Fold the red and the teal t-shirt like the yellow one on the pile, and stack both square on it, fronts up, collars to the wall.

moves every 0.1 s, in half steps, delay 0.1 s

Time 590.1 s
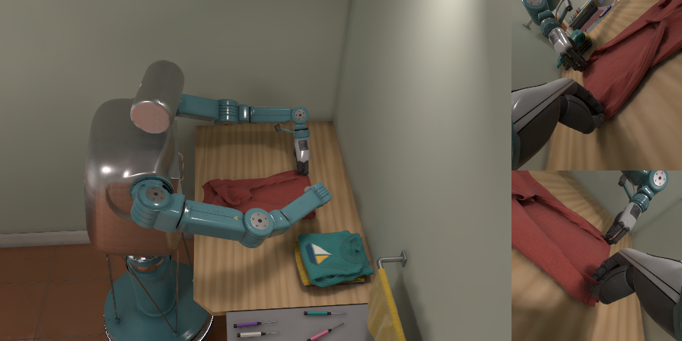C545 R553857562500600500505500600000t516543621i521558624m504558624e504796491 L549859614500600500477500597000t516458621i520444624m504443623e477806636

Rt501508497i500492497m500497499 L501504498m500502500
Ri500491497 Lm500502500
Rt501509497m501497499 Lt501490497i500508498m500502500
R502500501 Li500508497
Lt501489496
Ri499490497m500496499 Lt501488496i499509497m500502500
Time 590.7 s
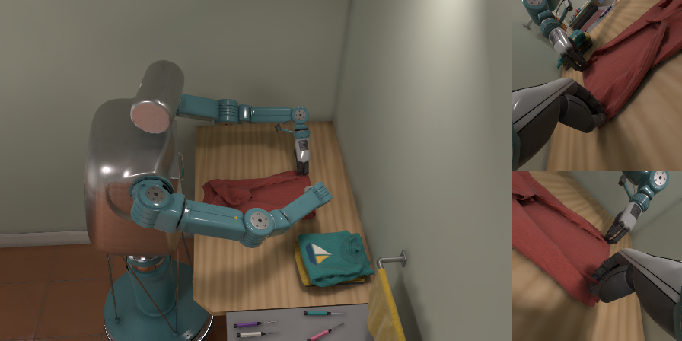C545 R553857562500600500505500600000t517543622i521559625m505557624e504796491 L549859614500600500477500597000t516458622i521445624m504446623e477806636

hold
hold
R500502500t501510496i500489496 Li500510496m500502499
Rm500496499 Lt501487495i500511496
Lm500502499
Rt500511496
Rm500496498
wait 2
R501494503498500499500
R500486504495500497500
R500482507492500498500
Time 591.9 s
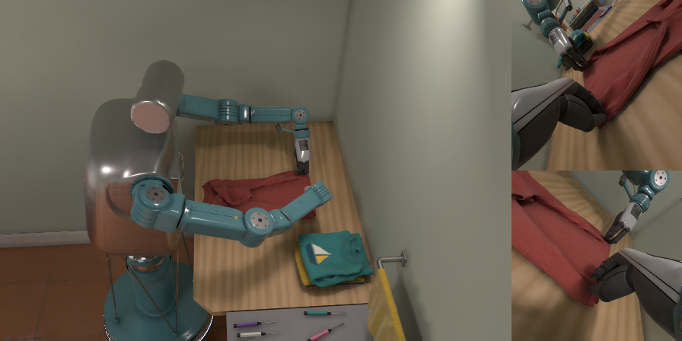C545 R553856563501600498505502600000t517543622i522558625m504556624e504795491 L549859614500600500477500597000t517458623i522445625m504447623e477806636

R500484507492500498500
R501486510493500496500
R501488510491500495500
R502492513491502495500
R501496514491504495500
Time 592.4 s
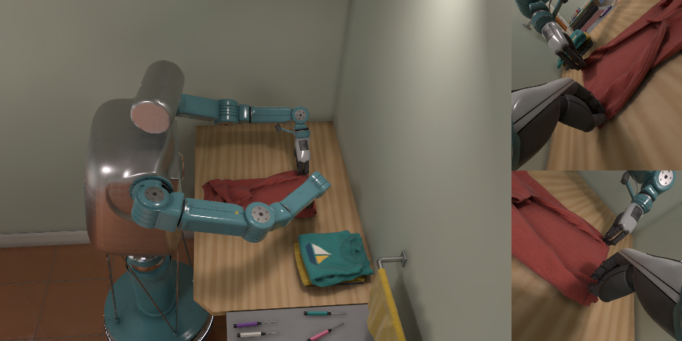C545 R554853565504599491505509599000t517543622i522558625m504556624e505791494 L549859614500600500477500597000t517458623i522445625m504447623e477806636

R501500514491504495500e502484517
R502498517491504495500
R501498519491504495500
R499500518492506493500
R500500516492506493500
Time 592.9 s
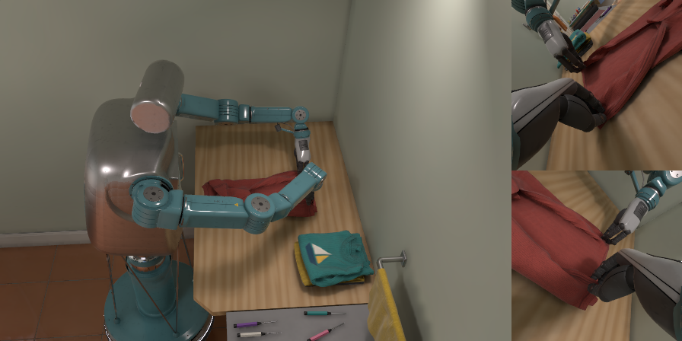C545 R554852569509598483510516598000t517543622i522558625m504556624e505788499 L549859614500600500477500597000t517458623i522445625m504447623e477806636

R500502516492504493500
R500504516491504495500
R501506514493504496500
R502508513494504494500
R502510513494504494500
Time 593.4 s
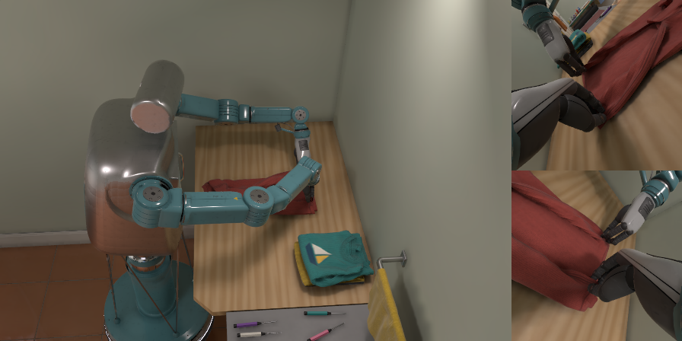C545 R554853572513596476515522596000t517543622i522558625m504556624e505787505 L549859614500600500477500597000t517458623i522445625m504447623e477806636

R500510512496502495500
R501510510495502497500
hold
hold
hold
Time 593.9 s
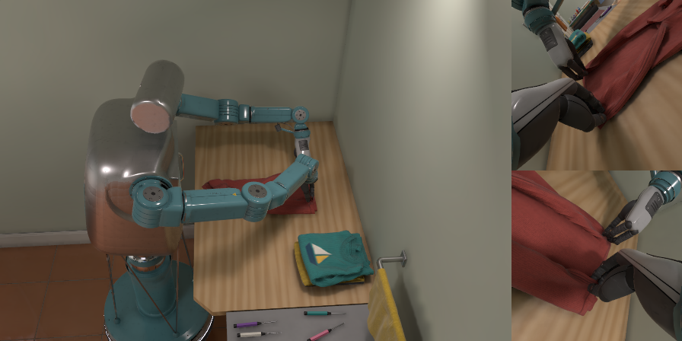C545 R554855574514595473517525595000t517543622i522558625m504556624e503787509 L549859614500600500477500597000t517458623i522445625m504447623e477806636

R500502500 Lm500502500
R500504500
R499506497
R499506497
R500504500t500506497i499492497m500498499
R501502503t499497500i499498499m500502500
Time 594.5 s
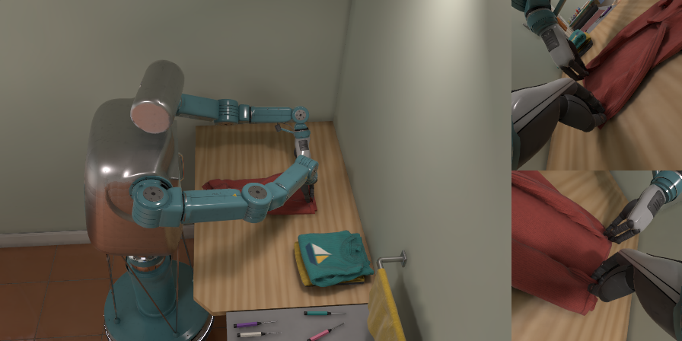C545 R554856574514595473517525595000t517543622i522558625m504556624e503788508 L549859614500600500477500597000t517459623i522445625m504448624e477806636

R501502505t498487502i499506501m500508501
R501502505t498490502i500504501m500505501
R501500505t499486502i500509501m500509501
R501496503t500495501i500502500m500502500
R501484503t500493500i500506500m500506500
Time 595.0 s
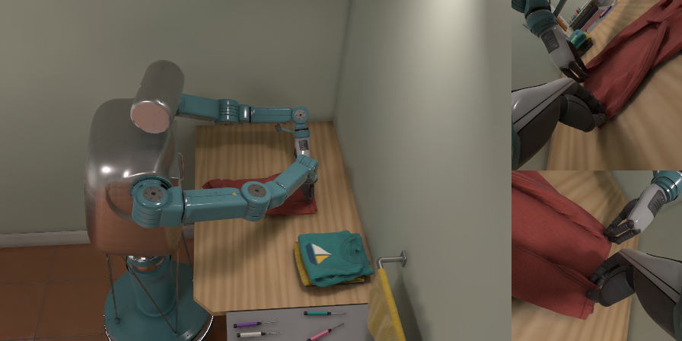C545 R554856575514595473517525595021t515529624i521565625m504565625e503788510 L549859614500600500477500597000t517459623i522445625m504448624e477806636

R502470501t500499500i500501500m500501500
R500464500t500496500i500505500m500504500
R501466498502502501500t500499500i500502500m500502500
R502472497506506501500t500497500i500503500m500503500
R500478496509510501500
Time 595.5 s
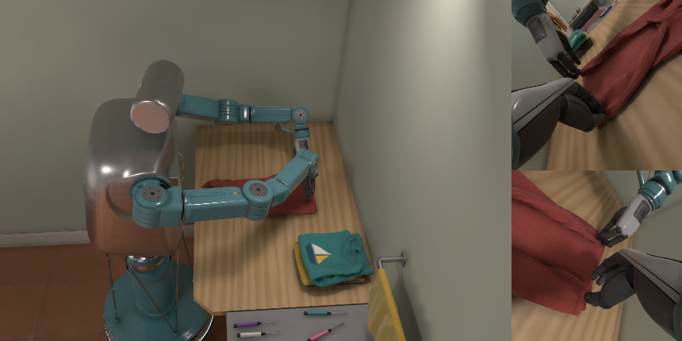C545 R554848575514596474519523595028t515526624i521569625m504569625e505784507 L549859614500600500477500597000t517459623i522445625m504448624e477806636

R499486497507508500500
hold
hold
hold
R500492493505506503500m500501500e505492482 L499498502
R499484486511510504500t500499500i500501500e509490464 L500490500
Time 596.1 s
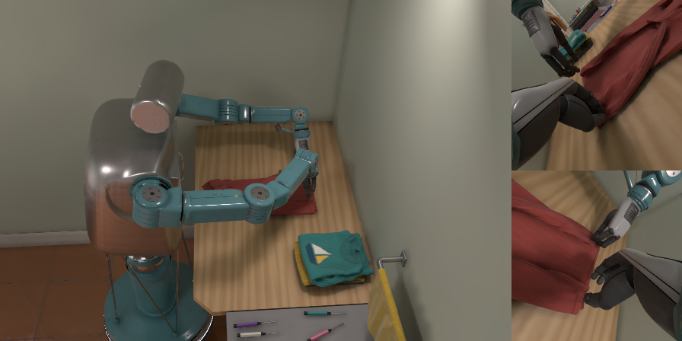C545 R554846574513597477522520595031t515524624i521570625m504570625e506783502 L549859614500600500477500597000t517458623i522445625m504448624e477806636

R499482478515512502500 L503482499
R496484479515514502500i500501500m500501500 L504476498t501487495i498511496
R493486475513514501500i500501500 L505476496502500501500
R494486471513514501500t501499500i500501500 L506478494504500500500m500502499
R493490468513514501500 L506480490507500500500i499512495
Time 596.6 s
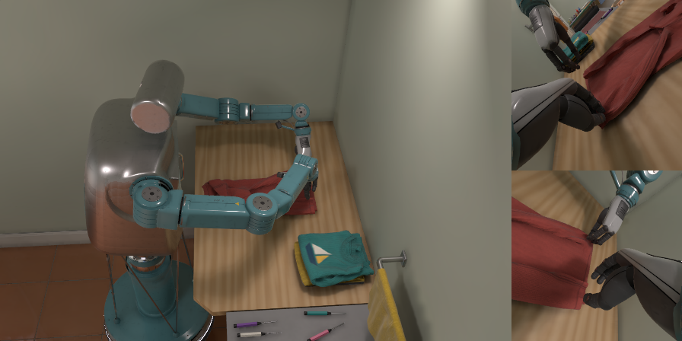C545 R553842569509599488534508594033t515523624i521571626m504571625e508782488 L550854613500600501477499597000t515456622i521445625m504447624e478804636

R493492468512512502500t500498500i500501500m500501500 L506480485509500501500
R493494468512510502500 L508482482509500501500
R493496468512510502500t500499500 L508484482509500501500
R492500470511510501500 L506488481507500500500
R494500474508508502500 L505490482505500499500
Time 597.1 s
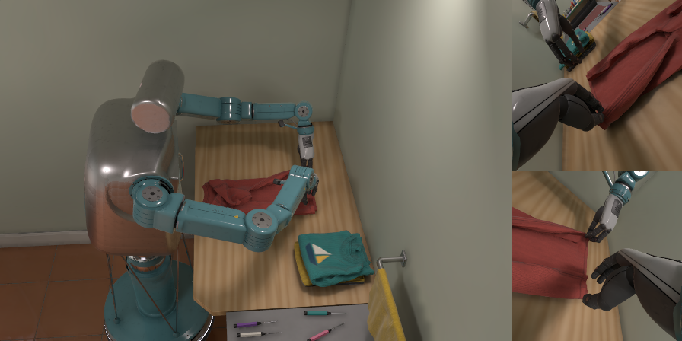C545 R551840561507600499543498590036t515522624i521572626m504572625e506783475 L551849610500600509477491597000t514455622i521446625m504447624e480802634

R496500484 L503496490
R499500495502502501500
L500500500
hold
hold
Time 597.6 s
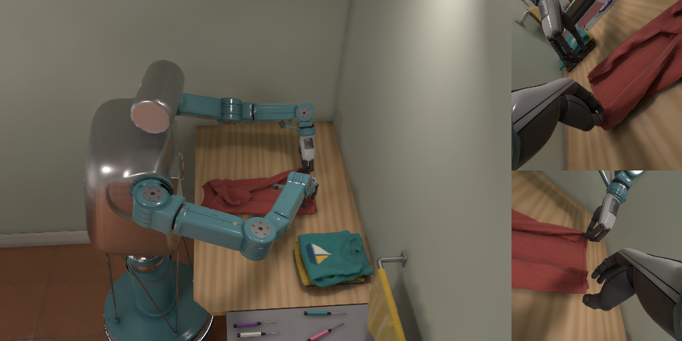C545 R550840559506600501546496589036t515522624i521572626m504572625e506784472 L552848608500599510477490597000t514455622i521446625m504446624e480802634

hold
hold
hold
hold
hold
hold
hold
hold
hold
Lm501504498
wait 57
L502498492503500499500
L504494481505500499500
L505492475506500497500
L505494475506500497500
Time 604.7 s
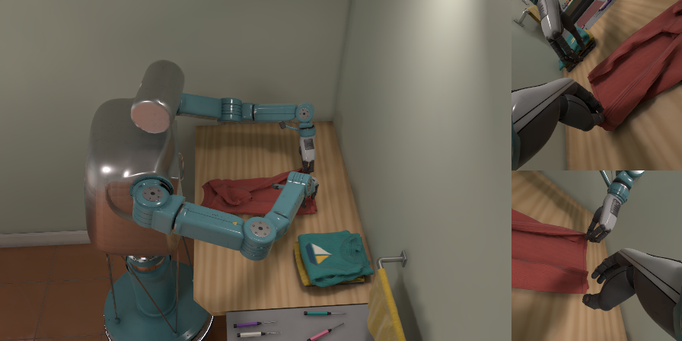C545 R550840559506600501546496589036t515522624i521572626m504572625e506784472 L553847606501599513477488596000t514455622i521446625m504446625e480802632

L506496473509500496500
L505496471509500496500
L503498470509500496500
L503500471507500495500
L503502474507498495500
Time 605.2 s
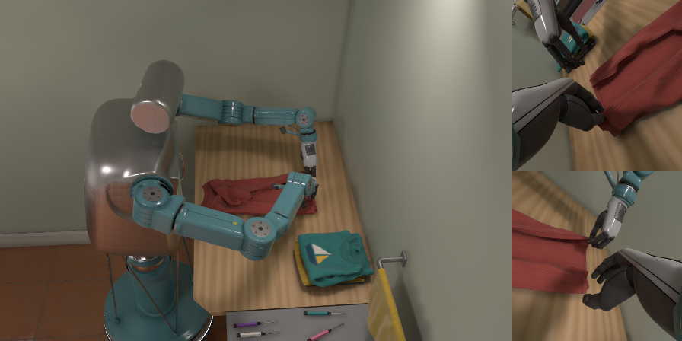C545 R550840559506600501546496589036t515522624i521572626m504572625e506784472 L554846599504598521476481595000t514455622i521446625m504446625e481802629

L502506476508496493500
L502510476508496493500
L501512475508496493500
L501514475508496493500
L501514478508496493500
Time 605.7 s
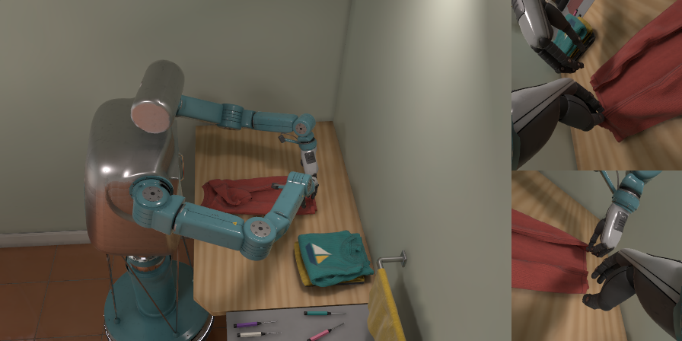C545 R550840559506600501546496589036t515522624i521572626m504572625e506784472 L555848592509596528472475593000t514455622i521447625m504446625e481805626

L500514479506496494500
L500514479506496494500
L502516480506496494500
L502516480506498494500
L500516484505498496500
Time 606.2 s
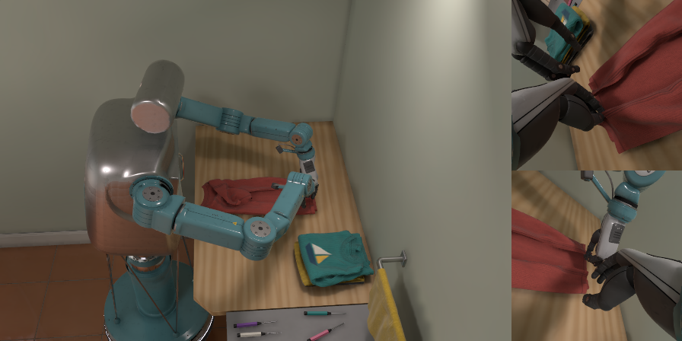C545 R550840559506600501546496589036t515522624i521572626m504572625e506784472 L555852587513593534467472590000t514455622i521446625m504446625e480807624

L499516486505498496500
hold
hold
L500500500
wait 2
R500500496500504500500 L499500497
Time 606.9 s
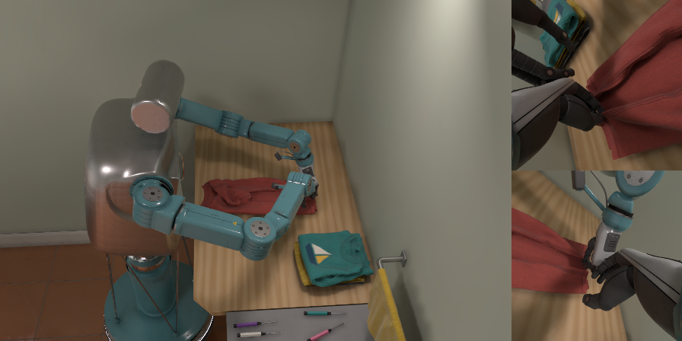C545 R550840559506600501546496589036t515522624i521572626m504572625e506784472 L555855585515592537466470589000t514455622i521446625m504446625e480808622

R500500488499508502500 L501502494
R500500484500512504500e500490488 L501502491
R500498484500514504500t500501500i500499500m500499500 L501502491
R501498482500514504500 L499502490
R499498481500514504500 L499502490
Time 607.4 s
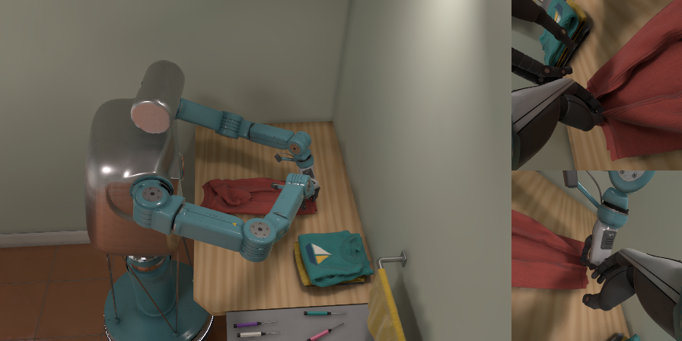C545 R550840555504600501555498584034t515522624i521571626m504572625e505782469 L555855583515592537466470589000t514455622i521446625m504446625e480808621

R499498481500514504500i500499500 L501502491
R501498482498514503500 L501502494
R499500486499512502500t500501500m500499500 L500500496
R500500488501512503500
R502500492501514503500 L499502502
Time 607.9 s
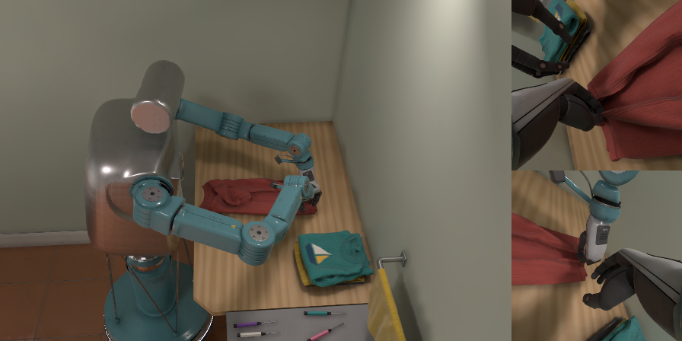C545 R550839551501600500565500576033t515523624i521571626m504571625e504782466 L555855581515592537466470589000t514455622i521446625m504446625e481808620

R505500496500516500500i500499500 L500506504t503489496i499510496m500504498
R503502499500518500500 Lt503494498i499506498m500502499
R503502499500520500500 L503502499t502503501i500500499m500498500
R505500499500522500500t500501500m500499500 L503500495t501514502i500491500m500491500
R505500499500522500500 L503500495t502510502i500496500m500496500
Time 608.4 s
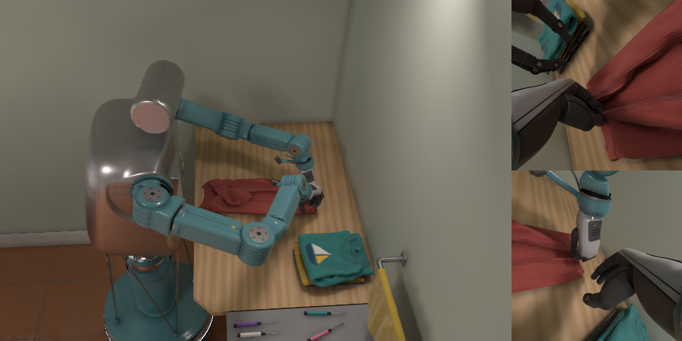C545 R551840550500600500577500564032t515523624i521570625m504570625e505783467 L555856582515592537466470589000t514459623i521444625m504444625e481809620

R503502499500520500500 L502500497t501513502i500491501m500492501
R502502501500516500500 L502500497t500509501i500493501m500493501
hold
R503500499 Lt500503500m500497500
hold
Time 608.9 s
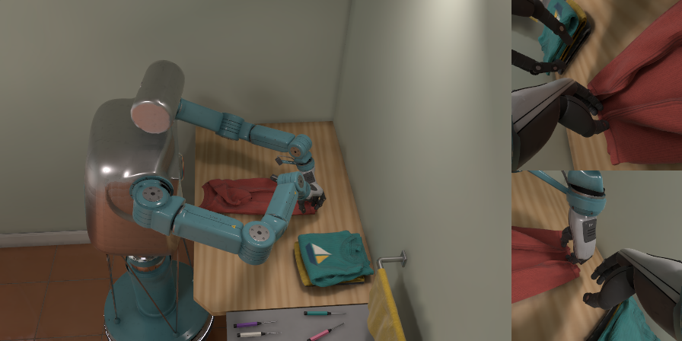C545 R552840550500600500583500555031t515524624i521570625m504569625e505784468 L556856581515592537466470589024t515473625i521434626m504434626e481808619

hold
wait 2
R500500500500502500500 L498492499t500501500i500499500m500499500
R500500500500504500500 L497482501
R499500502500504500500 L499476502
R499500502500504500500 L501478503t500502500i500499500m500499500
